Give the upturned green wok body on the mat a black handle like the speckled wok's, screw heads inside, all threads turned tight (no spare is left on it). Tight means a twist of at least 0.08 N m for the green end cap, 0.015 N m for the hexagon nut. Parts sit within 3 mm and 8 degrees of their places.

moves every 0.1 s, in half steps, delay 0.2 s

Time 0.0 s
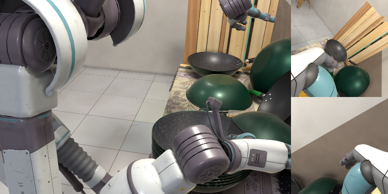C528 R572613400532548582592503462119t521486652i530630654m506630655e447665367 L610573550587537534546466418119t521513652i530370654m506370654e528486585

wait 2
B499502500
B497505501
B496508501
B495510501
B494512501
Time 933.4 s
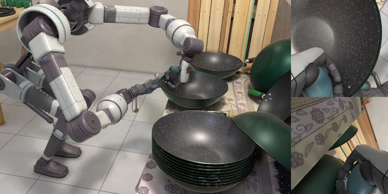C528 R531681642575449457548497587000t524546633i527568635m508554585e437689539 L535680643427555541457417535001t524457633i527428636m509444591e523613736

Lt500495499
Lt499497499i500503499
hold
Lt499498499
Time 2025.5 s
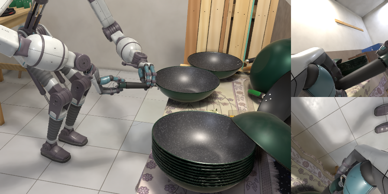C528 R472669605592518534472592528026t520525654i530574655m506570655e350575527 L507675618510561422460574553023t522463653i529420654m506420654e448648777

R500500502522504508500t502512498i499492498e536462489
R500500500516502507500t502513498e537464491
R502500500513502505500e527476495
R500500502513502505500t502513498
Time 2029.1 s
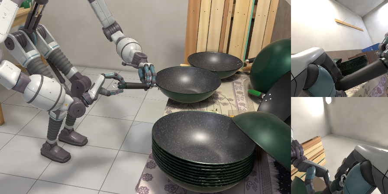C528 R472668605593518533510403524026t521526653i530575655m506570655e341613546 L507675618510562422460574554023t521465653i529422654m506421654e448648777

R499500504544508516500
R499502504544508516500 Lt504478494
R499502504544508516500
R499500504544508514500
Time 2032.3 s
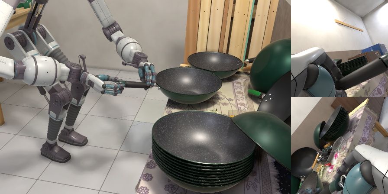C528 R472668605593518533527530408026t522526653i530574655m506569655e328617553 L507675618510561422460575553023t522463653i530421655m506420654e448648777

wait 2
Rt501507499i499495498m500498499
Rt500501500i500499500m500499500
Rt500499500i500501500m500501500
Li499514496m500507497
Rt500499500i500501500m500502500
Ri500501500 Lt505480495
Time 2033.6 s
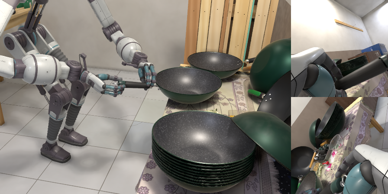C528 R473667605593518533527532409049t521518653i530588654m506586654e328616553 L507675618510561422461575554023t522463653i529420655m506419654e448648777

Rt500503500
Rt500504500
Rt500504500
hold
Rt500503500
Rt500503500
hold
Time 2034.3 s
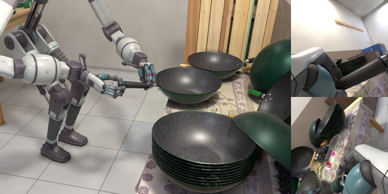C528 R473667605593518533527532409046t522525653i530591655m506591654e328616553 L507675618510561422461575554023t522463653i529420655m506419654e448648777

hold
R500500502463494487500
R500498502425486474500
R499498504412482469500e508516511
R498498502412482467500
R499500504411482465500
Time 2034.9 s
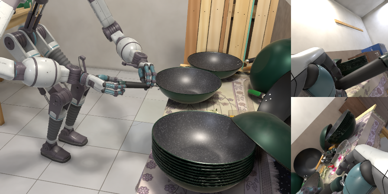C528 R473667605593519533534495406045t522525653i530591655m506591654e328619555 L507675618510561422461575554023t522463653i529420655m506419654e448648777

R499502504409480465500e527500491
R499502504410480467500
R498500502412480467500
R499502504412480467500e536482475
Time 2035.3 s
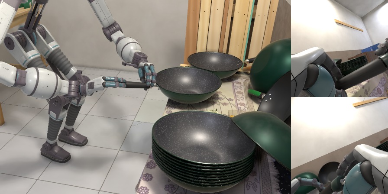C528 R472667605593519533536431437045t522525653i530591655m506591654e333619553 L507675618510561422460575554023t522463653i529420655m506419654e448648777

R498502502412480467500
R498502500412480467500
R498504498410480467500
R500504500410480467500
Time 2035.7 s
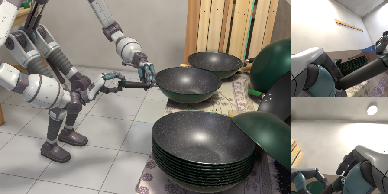C528 R472667606593518533520402499045t522525653i530591655m506591654e340615548 L507675618510561422460575554023t522463653i529420655m506419654e448648777

R500504500410480467500e525450462
R500502498410480469500
R499502496410482469500
R499502496410482469500
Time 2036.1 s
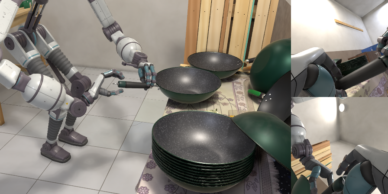C528 R472668606593517533493422562045t522525653i530591655m506591654e344605541 L507675618510561422461575554023t522463653i529420655m506419654e448648777

R499502496410480469500
R499502496408480469500
R499502496410482469500e506432468
R499500496413482471500
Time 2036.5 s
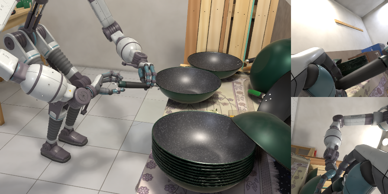C528 R472669606593517533468490594045t522525653i530591655m506591654e344594534 L507675618510561422460575554023t522463653i529420655m506419654e447648777

R499500496415482472500
R501500496434486478500
R502500498456492486500
R500502498465494491500
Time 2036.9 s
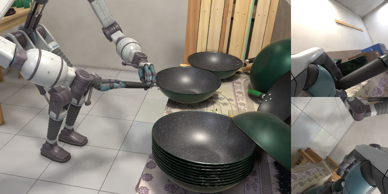C528 R472669605593517533463547580045t522525653i530591655m506591654e346581529 L507675618510561422460575553023t522463653i529420655m506419654e447648777

R500500498468494492500 Lt504480494
R500500498470494492500
R500502498472494491500e529470490
R500502500476496493500
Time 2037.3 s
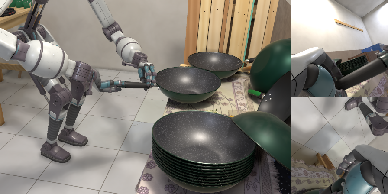C528 R472669605593518533464571561045t522525653i530591655m506591654e350574526 L507675618510561422460575554023t522463653i529420655m506419654e448648777

R502500498480496494500e525476493
R502498498483496495500
R500502498483496495500
R500500498482498493500
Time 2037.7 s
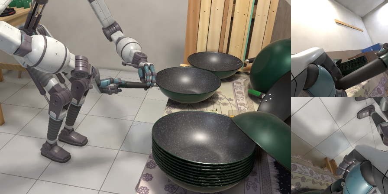C528 R472669605592518534467580549045t522525653i530591655m506591654e355569525 L507675618510561422460575554023t522463653i529420655m506419654e448648777

R500502498483498495500
R500500498483498495500
R502500498482498493500
R502500498484498493500
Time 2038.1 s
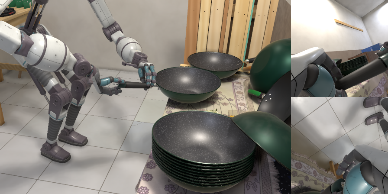C528 R472669605592518534469588536045t522525653i530591655m506591654e352572526 L507675618510561422460575554023t522463653i529420655m506420654e448648777

R500500498484496493500
R500500500487498496500t499501500
hold
hold
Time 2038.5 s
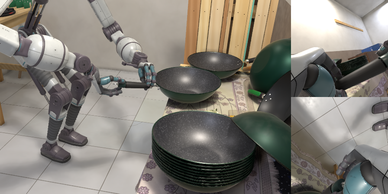C528 R472669604592518534472593526045t522525653i530591655m506591654e349576527 L507675618510561422460575554023t522463653i529420655m506420654e448648777

hold
Ri499497499m500499500
Rt501500500i499494500m500496500
hold
Ri500496500m500496500
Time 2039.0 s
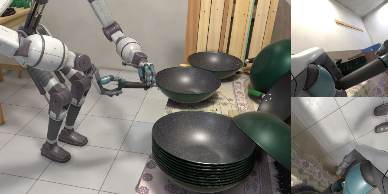C528 R472669605592519533472593525042t521525653i530587655m506589654e349576527 L507675618510561422460575554023t522463653i529420655m506420654e448648777

Ri500494500m500496500
Ri500494500m500496500
Rt499500500m500496500
Ri500494500m500496500 Lt503480494
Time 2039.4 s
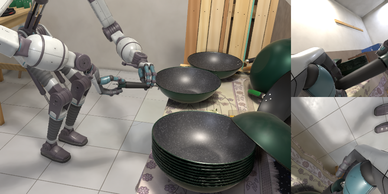C528 R472669605592519533472593525037t522525653i529580655m506584654e349576527 L507675618510561422460575554023t522463653i529420655m506420654e448648777

Ri500494500m500496500
Ri500494500m500496500
Ri500494500m500496500
Ri500494500m500496501
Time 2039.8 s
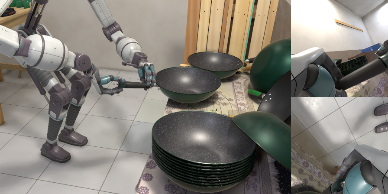C528 R472669605592519533472593525032t521525653i529574655m506579654e349576527 L507675618510561422460575553023t522463653i529420655m506420654e448648777

Rt500501500i500499499m500496500
Rm500495500
Rm500494500
Rm500495500
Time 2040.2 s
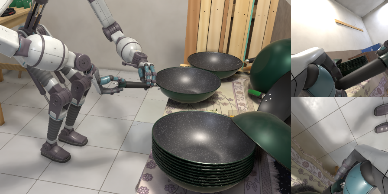C528 R472669605592519533472593525030t521524653i530573655m506575654e349576527 L507675618510561422460575553023t522463653i529420655m506420654e448648777

Rt500507499i500498499m500500499
Rt501511498i500496499m500500498
hold
Rt500509499m500497499
Ri500495499
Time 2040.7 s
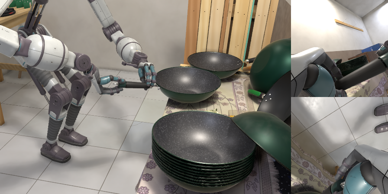C528 R472669605592519533472593525027t521526653i530573655m505574655e349576527 L507675618510561422460575553023t522463653i529420655m506420654e448648777

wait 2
R500500500509500502500
R500500500515502505500
R500500500518504507500
R500502502520504506500
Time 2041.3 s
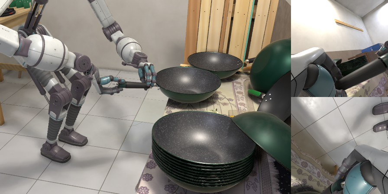C528 R472669605592519533470590532027t521526653i530573655m505574655e350575526 L507675618510561422460575554023t522463653i529420655m506420654e448648777

R500500502520502506500
R499500504518502507500e535464489
R500500502518502507500
R500502500515502505500
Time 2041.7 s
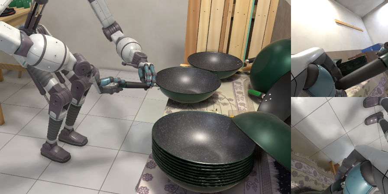C528 R472669605592518533468584544027t521526653i530572655m505574655e355569525 L507675618510561422460575554023t522463653i529420655m506420654e448648777

R502500500515504505500e500500500
R500500502515502505500e491514504
R501498504513502505500
R500498502513502505500
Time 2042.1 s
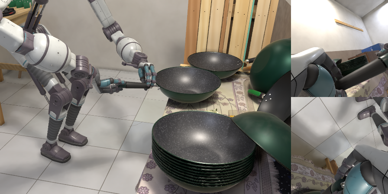C528 R472669605592518533465577554027t521526653i530572655m505574655e357567524 L507675618510561422460575554023t522463653i529420655m506420654e448648777

R500500502513502504500
R500500502515502503500
R500500502515502505500
R500500500513504505500
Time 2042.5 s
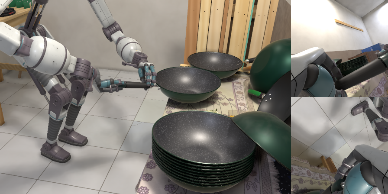C528 R472669605592518534464570561027t521526653i530572655m505574655e352573526 L507675618510561422460575554023t522463653i529420655m506420654e448648777

R500500502518504507500
R500500502533506510500
R500500502546508515500t502509498i500495498
R500498502555510518500t502510498i500494498
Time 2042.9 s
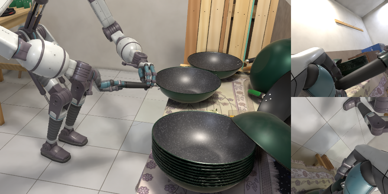C528 R472669605592519533462557573027t521526653i530572655m505574655e348577527 L507675618510561422460575553023t522463653i529420655m506420654e448648777

R500498502559512521500t502511498m501496498
R500500502564514522500
R502498502566514522500
R502500502566514522500
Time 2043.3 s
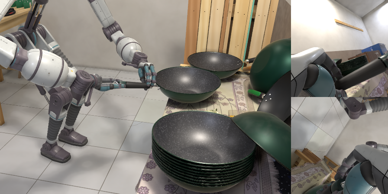C528 R472669605592519533464515592026t521526653i530572654m506574654e346587531 L507675618510561422460575554023t522463653i529420655m506420654e448648777

R500500502566512522500e506544519
R500500502564512522500
R502500502564514522500
R500502502566514524500
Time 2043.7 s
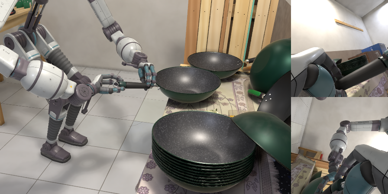C528 R472668606592518534474464590026t521527653i530572654m506574654e346595535 L507675618510561422460575554023t522463653i529420655m506420654e448648777

R500500502566514524500
R500502502564514522500
R501502504564512522500e498538523
R500502502566512524500
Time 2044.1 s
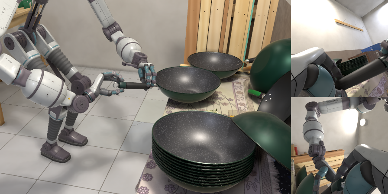C528 R472668606593518533492423564026t521527653i530572654m506574654e345605540 L507675618510562422460574554023t522463653i529420655m506420654e448648777

R501500504566514524500
R501500504564514524500
R501502504564514524500
R500502502564514524500e486526521
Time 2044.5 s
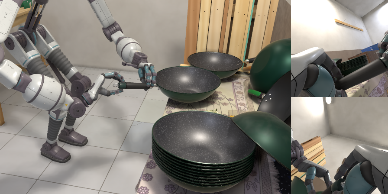C528 R472667605592518533514402514026t521527653i530572654m506574654e343611545 L507675618510562422460574554023t522463653i529420655m506420654e448648777

R499502504566512524500
R499502504566512524500
R501502504564514524500
R501502504564514524500t503510499i499493498
